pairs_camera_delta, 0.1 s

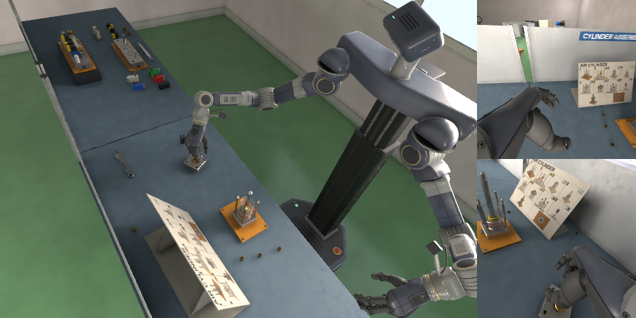R -154 -14 1317, 13 73 66, -46 64 -61, 27, tips 15 18 124, 15 76 125, 6 44 74, -10 40 66, -21 39 60. L 347 345 827, -52 14 84, 70 -49 52, 69, tips 15 -4 125, 24 -89 125, 6 -88 125, -10 -40 66, -21 -39 60. Base. Camera 1122, 11 -64 -76

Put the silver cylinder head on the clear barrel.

R: position x=-27 y=-11 z=+35 rotation rx=+2.7 ry=-9.1 rz=-5.0 grip=+1 thumb thumb_x=+0 thumb_y=-1 thumb_z=+0 index index_x=+1 index_y=+0 index_z=+0 middle middle_x=+0 middle_y=+0 middle_z=+0 ring ring_x=-1 ring_y=+0 ring_z=+0 little little_x=+0 little_y=+0 little_z=+0 | L: position x=+0 y=+0 z=+0 grip=+1 thumb thumb_x=+0 thumb_y=+0 thumb_z=+0 index index_x=+0 index_y=+0 index_z=+0 middle middle_x=+0 middle_y=+0 middle_z=+0 ring ring_x=+0 ring_y=+0 ring_z=+0 little little_x=-1 little_y=+0 little_z=-1 | base forward=+0 left=+0 turn_left=+0.0
